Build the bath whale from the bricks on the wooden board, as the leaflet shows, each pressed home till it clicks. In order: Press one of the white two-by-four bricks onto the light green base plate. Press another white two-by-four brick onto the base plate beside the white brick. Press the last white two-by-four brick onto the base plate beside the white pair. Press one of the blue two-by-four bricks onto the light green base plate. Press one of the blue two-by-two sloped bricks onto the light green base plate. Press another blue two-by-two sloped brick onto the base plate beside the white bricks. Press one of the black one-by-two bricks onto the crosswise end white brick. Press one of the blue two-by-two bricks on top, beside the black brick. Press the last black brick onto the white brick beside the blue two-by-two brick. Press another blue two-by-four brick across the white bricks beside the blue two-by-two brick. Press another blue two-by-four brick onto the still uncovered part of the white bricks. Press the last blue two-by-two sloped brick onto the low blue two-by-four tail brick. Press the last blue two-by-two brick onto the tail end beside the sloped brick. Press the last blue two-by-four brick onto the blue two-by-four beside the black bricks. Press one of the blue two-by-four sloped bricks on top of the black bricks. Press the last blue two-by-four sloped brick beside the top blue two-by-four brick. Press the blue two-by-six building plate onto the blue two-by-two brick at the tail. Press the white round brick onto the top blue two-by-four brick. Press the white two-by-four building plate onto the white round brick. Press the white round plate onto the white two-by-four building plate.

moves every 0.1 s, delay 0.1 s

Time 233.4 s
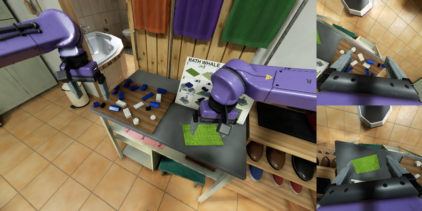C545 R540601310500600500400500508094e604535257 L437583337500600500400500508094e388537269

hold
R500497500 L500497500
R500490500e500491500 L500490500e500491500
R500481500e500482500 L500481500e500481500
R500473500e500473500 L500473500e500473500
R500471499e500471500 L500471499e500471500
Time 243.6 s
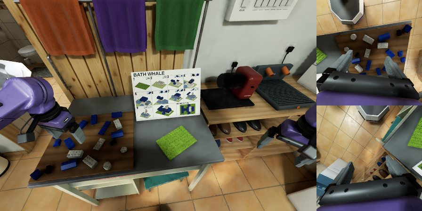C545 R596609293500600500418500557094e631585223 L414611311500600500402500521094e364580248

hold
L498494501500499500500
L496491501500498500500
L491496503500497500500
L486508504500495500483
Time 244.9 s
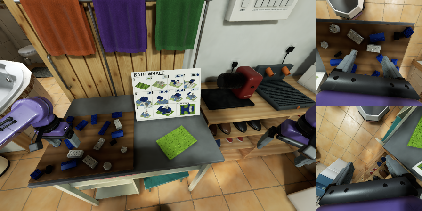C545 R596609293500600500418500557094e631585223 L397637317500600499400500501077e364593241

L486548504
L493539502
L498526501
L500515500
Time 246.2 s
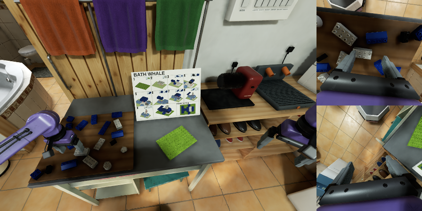C545 R596609293500600500418500557094e631585223 L395650319500600500400500496076e364595240

L507508502500499500500
L502512501
L500510501
L500506500e501502502
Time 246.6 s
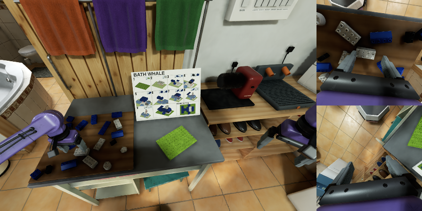C545 R596609293500600500418500557094e631585223 L397652320500600500400500495074e363592243

Le501503501
hold
hold
hold
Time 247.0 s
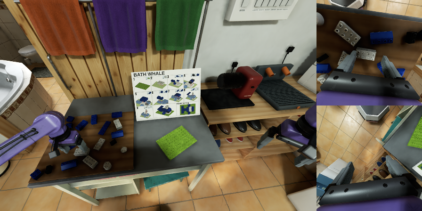C545 R596609293500600500418500557094e631585223 L397653320500600500400500495074e364592243

L503501501500500500503
L506503501
L508506501500499500500
L508509501
L506513501
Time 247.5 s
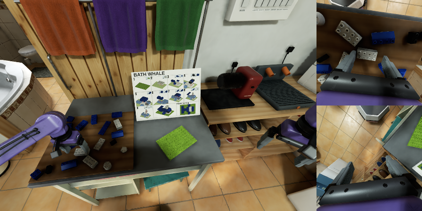C545 R596609293500600500418500557094e631585223 L399654320500600500400500495077e363590245

L503515501
L501515500
L500512500
L500508500
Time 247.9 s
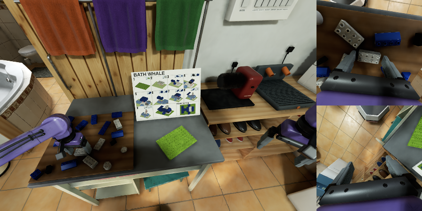C545 R596609293500600500418500557094e631585223 L400658320500600500400500494077e363587246

hold
hold
L500500500500500500460
L500500500500500500460
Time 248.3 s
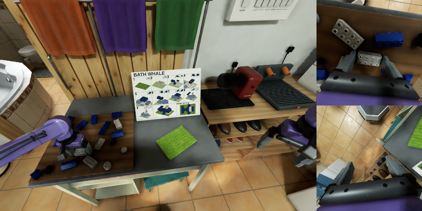C545 R596609293500600500418500557094e631585223 L400660320500600500400500494077e363587247

L500500500500500500460
L500500500500500500490
L500499500500500500490
L500499500500500500490
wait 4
L500492500
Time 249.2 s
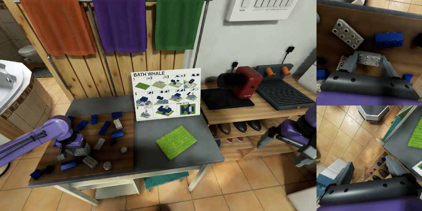C545 R596609293500600500418500557094e631585223 L400660320500600500400500494063e363587247

L501482500
L505473500
L512469501
L526472504500499500500
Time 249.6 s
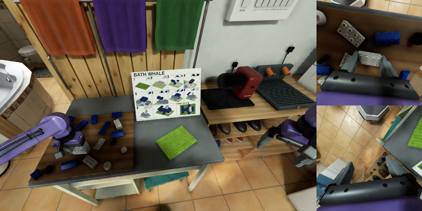C545 R596609293500600500418500557094e631585223 L402653320500600500400500494063e364588246

L541477508500497500500
L554484511500496500500
L562490512500494500500
L567495513500493500500
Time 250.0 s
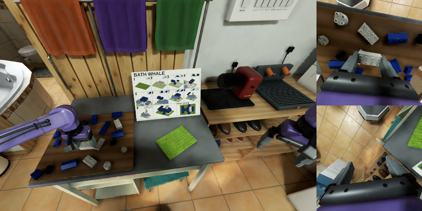C545 R596609293500600500418500557094e631585223 L414647323499600500400499491063e365575254

L570497513500492499500e542452558
L570499513500491499500e546464555
L571499512500490498500e549473551
L571499512500489498500e552478547
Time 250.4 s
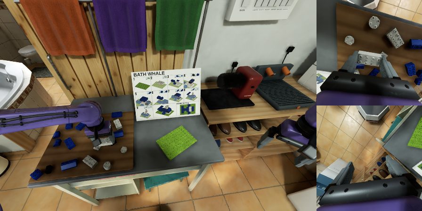C545 R596609293500600500418500557094e631585223 L436646327499600500402499482063e378556274

L571499513500489499500e554482543
L570498513501489499500e556487539
L570498513501488499500e558490535
L570498513501488499500e558493530
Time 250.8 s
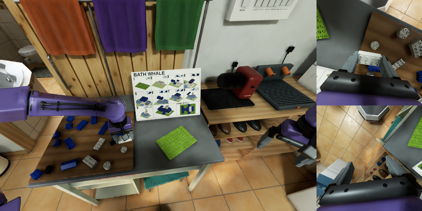C545 R596609293500600500418500557094e631585223 L458645331499600500405499470063e396550288

L570498513500488499500e560497527
L570498513500489499500e560501523
L570498513500489499500e560504519
L570498513501489499500e560507515
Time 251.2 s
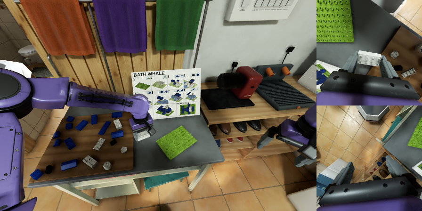C545 R596609293500600500418500557094e631585223 L481645334499600499409499458063e416548298

L569499513501490499500e560510512
L569499513501492499500e560514509
L568501513501493499500e560519507
L566505513501495499500e558524504
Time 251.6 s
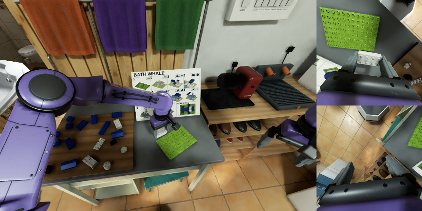C545 R596609293500600500418500557094e631585223 L503644338499600499414499448063e435551302

L559509512501496499500e554528502
L545516509501497499500
L529521506
L514521504
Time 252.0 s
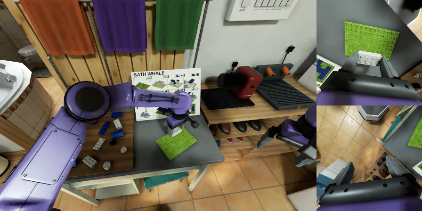C545 R596609293500600500418500557094e630585223 L521647341499600500417499445063e453559303

L505517502
L501511501
L500507500500500500500
L500504500
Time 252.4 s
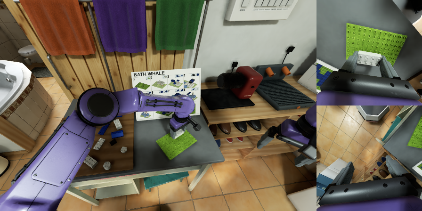C545 R596609293500600500418500557094e631585223 L524653342500600500417500444063e458563303

hold
hold
hold
L500505501
L501510501
